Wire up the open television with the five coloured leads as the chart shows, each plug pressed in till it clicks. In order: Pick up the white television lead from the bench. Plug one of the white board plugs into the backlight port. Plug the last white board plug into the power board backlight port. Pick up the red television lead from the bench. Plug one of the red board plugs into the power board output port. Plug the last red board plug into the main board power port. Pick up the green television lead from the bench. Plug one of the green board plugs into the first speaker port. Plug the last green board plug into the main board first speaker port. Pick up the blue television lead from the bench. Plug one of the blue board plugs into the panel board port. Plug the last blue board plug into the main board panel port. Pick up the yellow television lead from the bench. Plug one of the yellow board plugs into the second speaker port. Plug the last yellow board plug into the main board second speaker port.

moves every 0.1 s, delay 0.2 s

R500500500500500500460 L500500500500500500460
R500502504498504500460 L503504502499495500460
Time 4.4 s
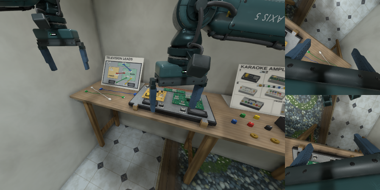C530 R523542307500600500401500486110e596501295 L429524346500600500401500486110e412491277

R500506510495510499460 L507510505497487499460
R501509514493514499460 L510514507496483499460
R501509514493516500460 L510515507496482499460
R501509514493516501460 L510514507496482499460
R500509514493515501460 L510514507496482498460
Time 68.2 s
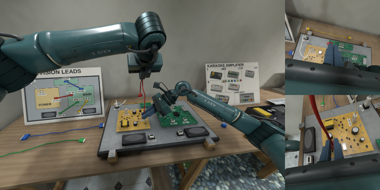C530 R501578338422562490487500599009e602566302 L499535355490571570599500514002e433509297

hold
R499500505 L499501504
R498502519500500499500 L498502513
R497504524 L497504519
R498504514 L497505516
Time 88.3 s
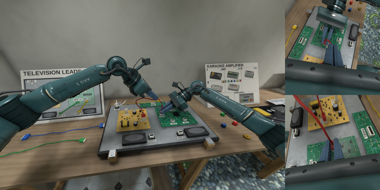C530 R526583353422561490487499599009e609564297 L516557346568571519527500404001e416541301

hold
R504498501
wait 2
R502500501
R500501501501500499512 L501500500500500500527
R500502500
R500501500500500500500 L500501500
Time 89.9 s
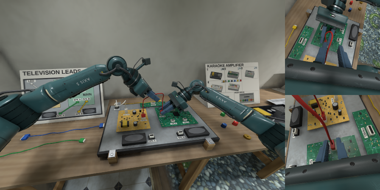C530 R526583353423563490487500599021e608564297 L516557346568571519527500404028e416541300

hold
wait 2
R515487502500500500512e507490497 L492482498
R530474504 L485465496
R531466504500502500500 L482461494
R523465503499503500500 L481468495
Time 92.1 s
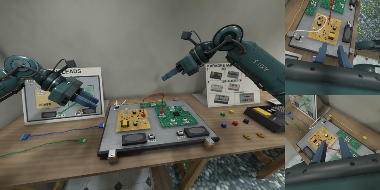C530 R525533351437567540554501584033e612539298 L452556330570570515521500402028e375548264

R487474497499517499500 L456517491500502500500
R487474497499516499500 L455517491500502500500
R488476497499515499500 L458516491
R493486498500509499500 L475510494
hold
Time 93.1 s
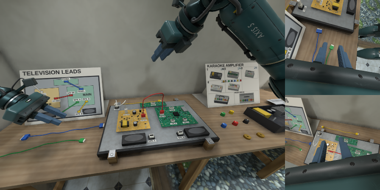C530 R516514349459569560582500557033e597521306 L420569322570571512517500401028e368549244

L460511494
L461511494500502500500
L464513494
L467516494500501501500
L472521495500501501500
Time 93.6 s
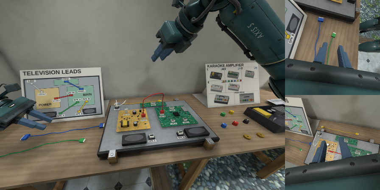C530 R516514349459569560582500557033e597521306 L403573319570570510514500401028e367549240

L479523497
L488515498500501500500
L497505499
hold
hold
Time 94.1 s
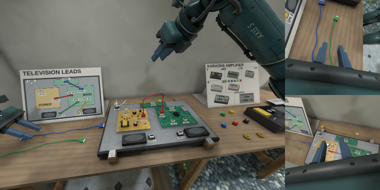C530 R516514349459569560582500557033e597521306 L390583317571570509512500401028e367551239

L505512501500501501500
L509524502499502501500
L511529502499502500500
L510527502500502500500e501504503
L507521501
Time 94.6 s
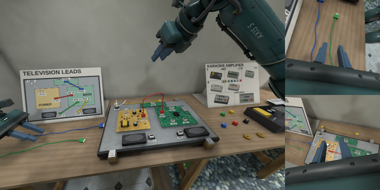C530 R516514349459569560582500557033e597521306 L392588317570571507510500400028e367552240

L502514500
L500511499
L500508500
L500504500
hold
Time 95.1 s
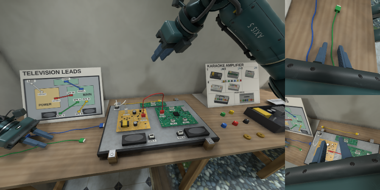C530 R516514349459569560582500557033e597521306 L395599317570571505508500400028e368554240

hold
L500504500
L500505500
L500506500
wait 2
L500503500
L500501500500500501472
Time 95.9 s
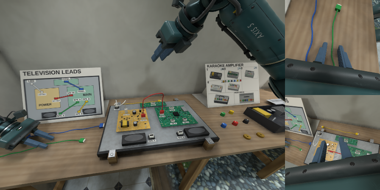C530 R516514349459569560582500557033e597521306 L395600318571571506508500400028e368554241

L500500500
hold
hold
hold
hold
hold
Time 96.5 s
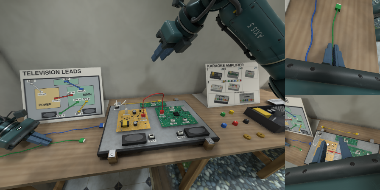C530 R516514349459569560582500557033e597521306 L395600317570571505508500400003e368554240

L500496500
L500490500
L500481500
L500473500
L499464500500498500500
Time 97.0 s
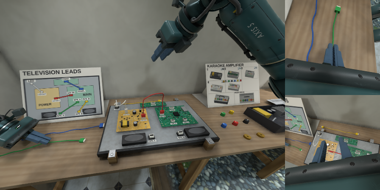C530 R516514349459569560582500557033e597521306 L395598317570571506508500400003e368554240

L500457500500496500500
L500453500500495500500
L500451500499494499500
L500451500500493499500
L500451501500492500500
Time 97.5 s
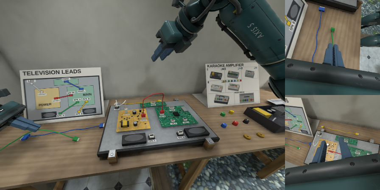C530 R516514349459569560582500557033e597521306 L395574317569571510515500401003e367549239

L502452501500492500500
L504453502500491500500
L509457504500490500500
Re500500500 L516461506500489500500e501490507
R500501500 L525466509500487500500
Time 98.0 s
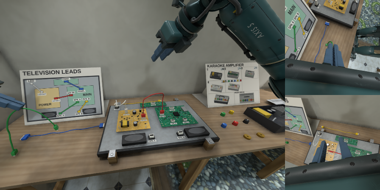C530 R516514349459569560582500557033e597521306 L396547318567571522531500405003e367545241

L531470511500485499500
R500501499500499500500 L535473513500484499500
L538475515501483500500
L539476515501483500500
L537477513500484499500
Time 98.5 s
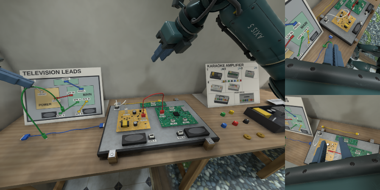C530 R516515349459569559582500557033e597521306 L412530324558571539556500417003e368540246

L531481511500487499500
L524485509500490500500
R500500500500499500500 L516490506500493500500
L510494504500495500500
L505497502
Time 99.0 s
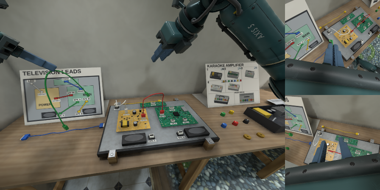C530 R516515349458569559582500557033e597521306 L429519331547571552575500434003e373534258

hold
hold
hold
B497498500
B488492500
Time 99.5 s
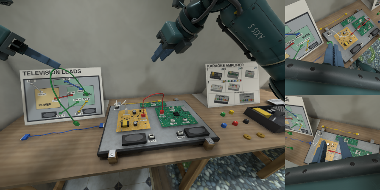C530 R516515349458569559581500558033e597522306 L431518332545571554577500436003e374532261

B475483500
R502499497 B464476501
B458473501
B458473501
B463476501
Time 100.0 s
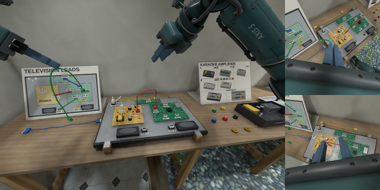C530 R516515349458569559581500558033e596522308 L431518332545571554577500436003e372532263

B472482500
B485490500
L498501502500500499500
hold
hold
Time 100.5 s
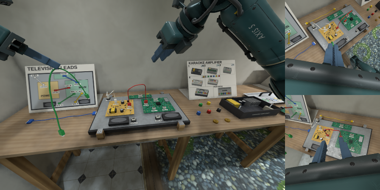C530 R516515349458569559581500558033e597522306 L431518332545571554577500436003e374532261

hold
hold
hold
hold
R499502499500499500500 L504500501500499500500
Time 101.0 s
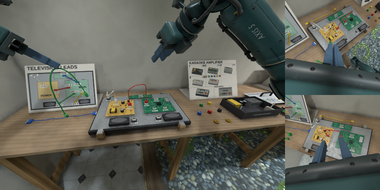C530 R516515349458569559581500558033e598522305 L431518332545571554577500436003e374532260

R498506497500497500500 L508500502500497500500
R498511495500494500500 L514499503500494500500
R496514494501492501500 L520499505500492500500
R495520492501489501500 L528499506500489500500
R493525489500486501500 L534500508500486500500
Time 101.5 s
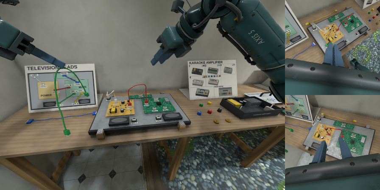C530 R515518347454569556578500563033e599524305 L435517333542571557581500441003e375531262

R492529487500484501500 L540499509501484500500
R491531486501483501500 L543499510501483500500
R491533486501482502500 L545499510500483500500
R492533485500482502500 L545499510500482500500
R492532485500482501500 L545499510500482500500
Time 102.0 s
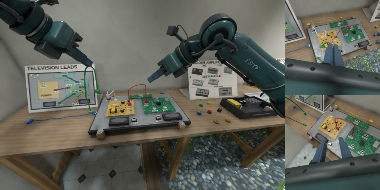C530 R511532341441567544559499581033e605535303 L454517338526571566593500464003e386523275

R491532486500482501500 L544499510500482500500
R492534487500484502500 L540500509500484499500
R493535488500486501500 L536501508501486499500
R494534490500488501500 L529501507501488500500
R496532492500491501500 L522502505500491500500
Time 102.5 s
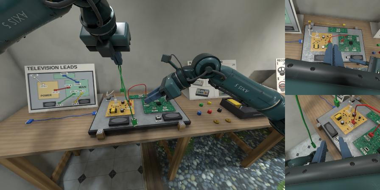C530 R506552333427565520527500596033e609548300 L480517344501571571600500499002e411510290

R498526495500494500500 L515503503500494500500e519491501
R498522496500496500500 L509503502500497500500e511490498
R499516498 L504502501e504492497
R500510500 Le500495497
R500505500 L500501500
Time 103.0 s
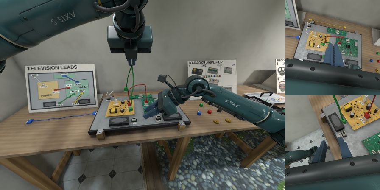C530 R504567329424564510513500599033e610557297 L490518346491571570599500512002e425504292

hold
hold
hold
L500500500500499500500
hold
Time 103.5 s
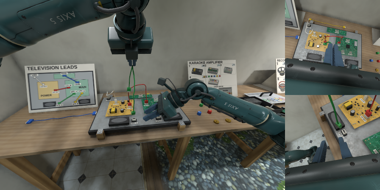C530 R504569329424564510513500599033e611558297 L490518346492571570599500512002e425503292

hold
hold
hold
hold
hold
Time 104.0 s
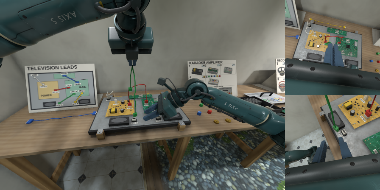C530 R504569330424564510514500599033e611558297 L490518346491570570599500513002e425503292

hold
hold
hold
hold
hold
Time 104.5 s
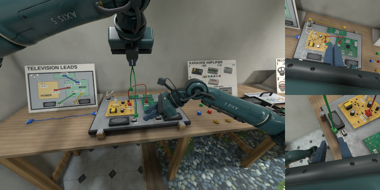C530 R504569330424564510514500599033e611558297 L490518346491570570599500513002e425503292

hold
hold
hold
hold
hold
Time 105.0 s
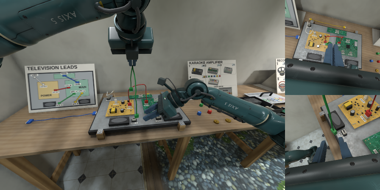C530 R504569330424564510513500599033e611558297 L490518346491570570599500513002e425503292

hold
R497501503500494500500
R494503506500488500500
R493504507500486500500
R493504506500485500500
R491503504500486501500
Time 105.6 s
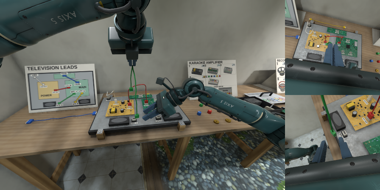C530 R503570331424564503505500600033e608559299 L490518346491570570599500513002e425503292

R487503502500486502500
R482503500500486502500
R479503498500487503500e478504513
R486502498500493502500
R496500499
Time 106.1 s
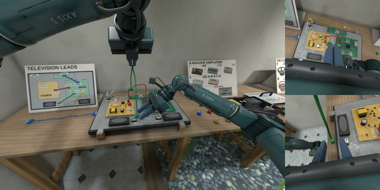C530 R496571333424562482477500597033e598562306 L490518346491570570599500513002e425503292

R501500500501500500500
hold
R500500500
hold
R502499499
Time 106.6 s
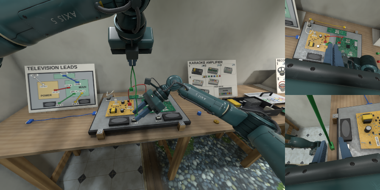C530 R493572332424561477470499595033e594563308 L490518346491571570599500513002e425503292

R503499498500500500467
hold
hold
R500500500
hold
hold
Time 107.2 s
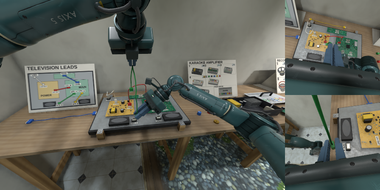C530 R493571332424561477470499595010e595562307 L490518346491571570599500513002e425503292

R500501501500501500500 L499501500
R496506503500505499500 L496507502
R492511506499509498500 L493514505
R491513507499510498500 L491517507
R491513506500510499500 L491516506
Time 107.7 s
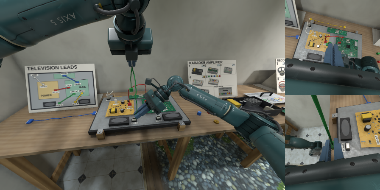C530 R493572332424562480473499596009e595563307 L489520346491570570599500513002e424503292

R495508503500506499500 L495510503
R499502501
R500500501500501500500
hold
hold
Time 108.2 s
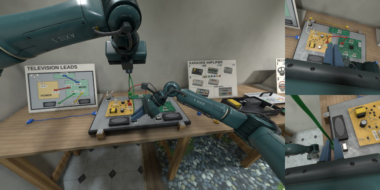C530 R489577335423563489486501599009e595564307 L486526349491570570599500513002e421507293

hold
hold
R499502515501500501500 L499502510
R498503527501500503500 L497503520
R498505520 L497505519
R499505506 L499504511
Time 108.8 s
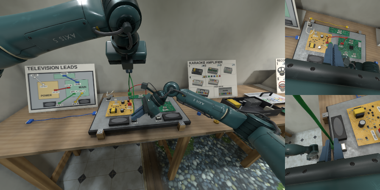C530 R489578336423563490487500599009e594564308 L486526349491570570599500513002e421507293

R500504500 L500503505
R500504499 L500504502
R499504500 L499505500
R499503500 L499505500
R499503499 L500504500
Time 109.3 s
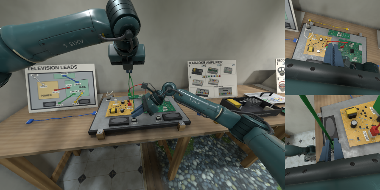C530 R489580342422561490487499599009e592566308 L485529356491570570599500513002e421509294

R499504499 L500504500
R499505499
R500505499 L500501500
R502505499
R503506499
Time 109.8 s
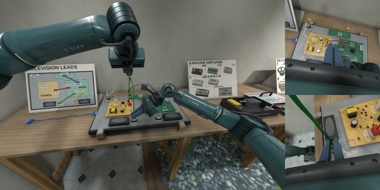C530 R488581342421561491487499599009e592566308 L485531356491570570599500513002e421510295

R505506499
hold
R503506499
R501507499
R500509499
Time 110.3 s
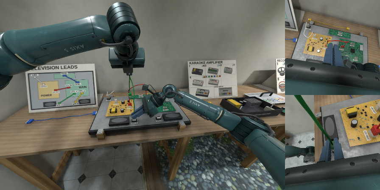C530 R489582342420560491487498599009e593567307 L485531356491570570599500513002e421511295

R498510499
R498510499
R498510499
R500509499
R502510499
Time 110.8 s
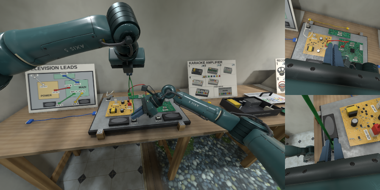C530 R488583343421560491487499599009e592567308 L485531356491570570599500513002e421511295

R501511499
R500512499
hold
hold
hold
hold
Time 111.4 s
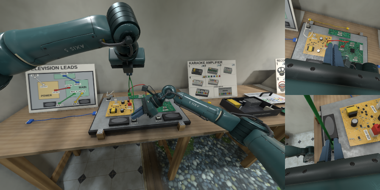C530 R488583343420560491487498599009e592567308 L485531356491570570599500513002e421511295

L499501502
hold
L499501502
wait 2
R501513499
R502514500
R500514500
R499515500
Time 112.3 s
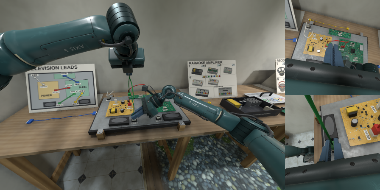C530 R488583343420560491487498599009e592568308 L485531357491570570599500513002e421511295

hold
R501515500
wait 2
R501509500
R501504500
R503501500
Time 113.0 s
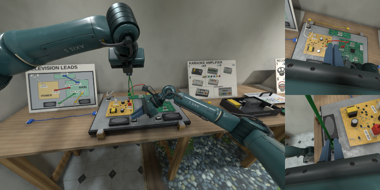C530 R488583343420559491487498599009e592568308 L485531357491570570599500513002e421511295

R504499500
hold
R504498500
hold
hold
R502500500
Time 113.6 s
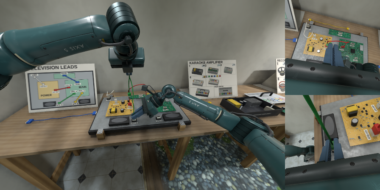C530 R488583342421561490487499599009e592567307 L485531356491570570599500513002e421511295

R501502500500500499512
R500502500
hold
hold
R501499500 L500500500
R504497500
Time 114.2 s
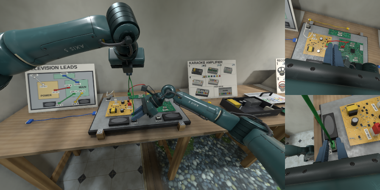C530 R488583342422561490487499599021e592567308 L485531356491570570599500513002e421511295

R509495501
R516491503 L501500500500502500500
R521488504499501500512 L503501499500504500500
R524487505499502500500 L506503498500507500500
R525487506500502500500 L509505498500510500500
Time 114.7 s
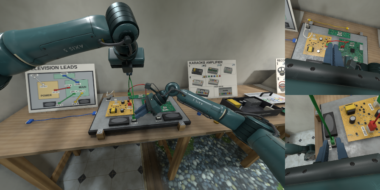C530 R494580343422561491487499599021e594566307 L485531356492570571599500511002e420511295

R524490506500503499500 L511506497500513500500
R521492507500504499500 L513507496500516499500
R519493507500504500500 L514507495500517499500
R519493507500504499500 L514507496500517500500
R520494507500504499500 L514507496500517500500
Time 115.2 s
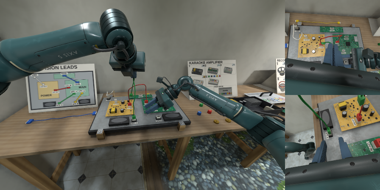C530 R506574347422562495493500600033e602562303 L491534355509570570599500487002e417514295

R520495507500504499500 L514507496500517500500
R520497507500505499500 L514507495500518500500
R520497508500505500500 L514507495500518500500
R519498507500504500500 L514507495500517499500
R519500507500504499500 L514507496500517499500
